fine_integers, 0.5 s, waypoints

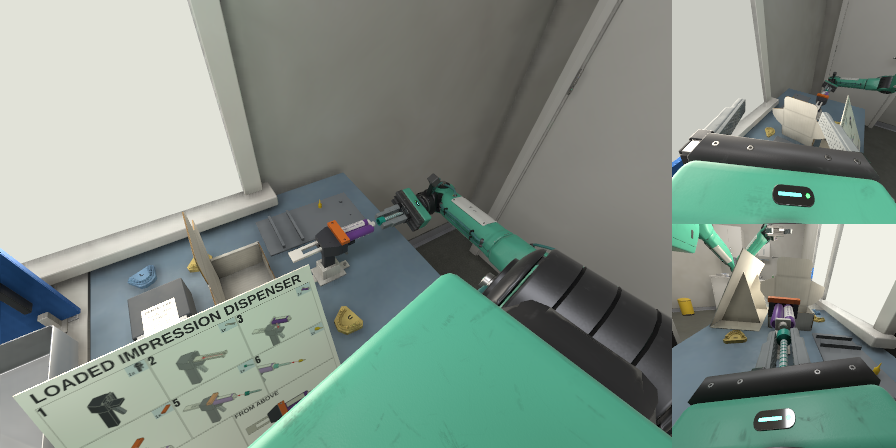R 459 -505 122, 19 98 4, 95 -19 26, 20. L 553 200 434, 33 -93 -17, -94 -30 -17, 110. Base. Head -40 47. Camera 115 -52 697, 52 -44 -73, -64 -77 0
45941,-50492,12174,-12013,-12949,-15574,2019,55340,20008,43430,15305,-13039,14555,11000,0,0,0,-6987,8133

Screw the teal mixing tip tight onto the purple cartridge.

45745,-50335,12274,-11898,-12789,-15650,1788,55415,20014,43394,15300,-13034,14564,11000,-7,-3,-4,-6983,8131
